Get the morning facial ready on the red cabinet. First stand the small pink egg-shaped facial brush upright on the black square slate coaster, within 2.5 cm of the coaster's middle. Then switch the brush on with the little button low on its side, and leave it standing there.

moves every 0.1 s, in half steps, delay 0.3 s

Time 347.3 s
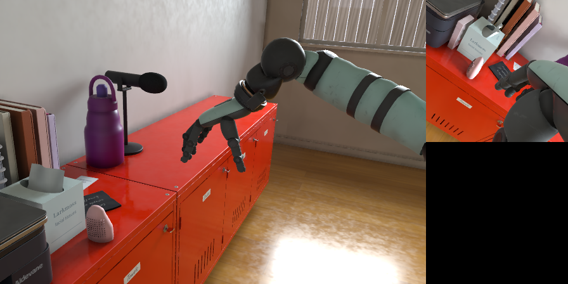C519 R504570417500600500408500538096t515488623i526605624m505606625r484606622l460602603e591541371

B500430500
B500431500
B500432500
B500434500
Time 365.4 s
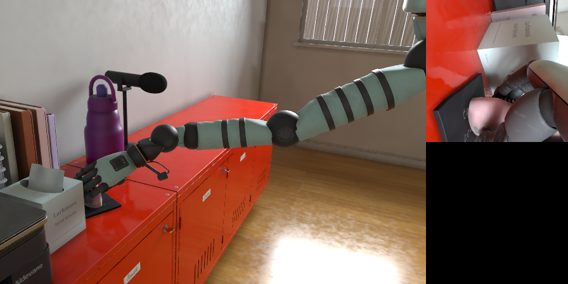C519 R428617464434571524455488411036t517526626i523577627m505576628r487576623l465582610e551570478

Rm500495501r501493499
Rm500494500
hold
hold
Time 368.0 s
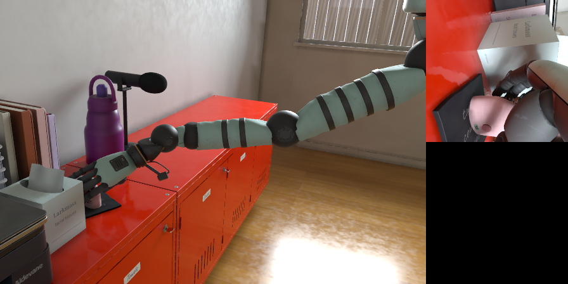C519 R428617463434571524455488411071t515504624i524589625m505590625r485590622l460602603e551570478

R556440477l500498501
R562434477l500498501
R563434481
R558440485l500498501
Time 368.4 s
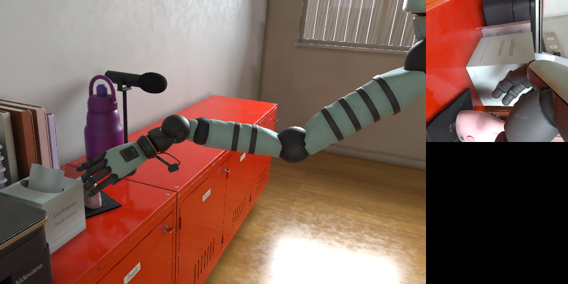C519 R437607459434571524455488411071t515504624i524589625m505590625r485590622l460601604e558581477

R549450490l500498501
R540462493l501498501
R528474495l501498501
R512488498l501498501
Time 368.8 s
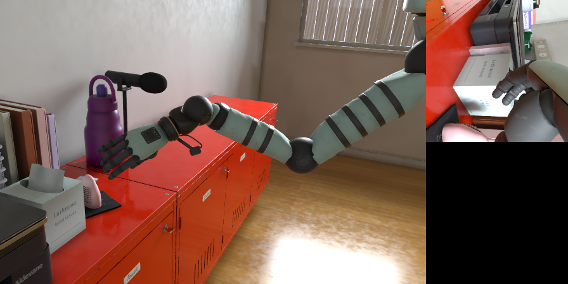C519 R450593456433571524455488411071t515504624i524589625m505590625r485590622l461599605e565588476

Rl501498501
Rl501498501
Rl501498501
Rl501497501
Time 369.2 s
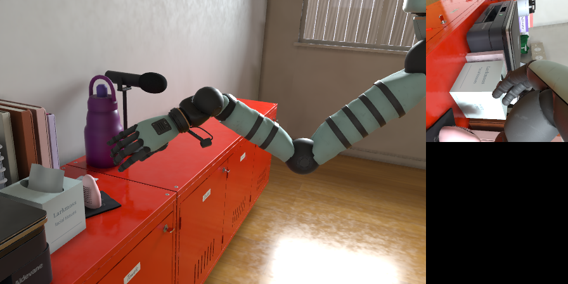C519 R455589455434571524455488411071t515504624i524589625m505590625r485590622l461597606e565588477

hold
Rl501498501
Rl500498501
hold
Rl501497501
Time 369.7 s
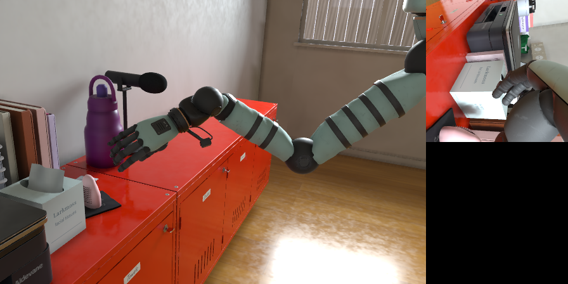C519 R455589455434571524455488411071t515504624i524589625m505590625r485590622l462593607e565588477

hold
hold
hold
hold
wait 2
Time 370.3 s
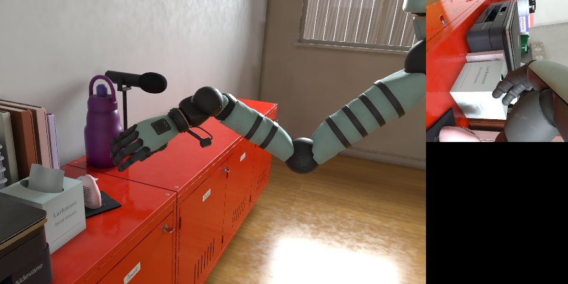C519 R455589455434571524455488411071t515504624i524589625m505590625r485590622l463589609e565588477

hold
hold
hold
hold
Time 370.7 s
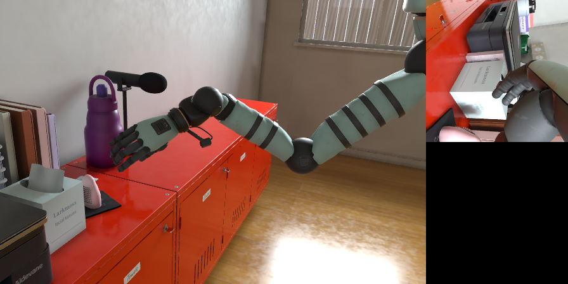C519 R455589455434571524455488411071t515504624i524589625m505590625r485590622l463589609e565588477

done
